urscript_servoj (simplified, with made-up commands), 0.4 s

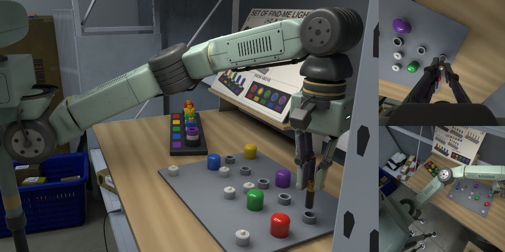R joints 3 114 89 57 70 104 83, 741 -342 91, 0 0 -100, 56 -83 0, 11. Torso joints 570. Base. Camera 426 -828 376, 19 92 -33, 98 -20 -1
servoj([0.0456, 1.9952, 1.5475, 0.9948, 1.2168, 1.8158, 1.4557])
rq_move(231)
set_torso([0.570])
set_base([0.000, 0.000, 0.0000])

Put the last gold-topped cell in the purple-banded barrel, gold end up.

servoj([-0.1938, 2.0737, 1.4486, 1.2273, 1.1208, 1.8385, 1.4179])
rq_move(240)
set_base([0.000, 0.000, 0.0001])
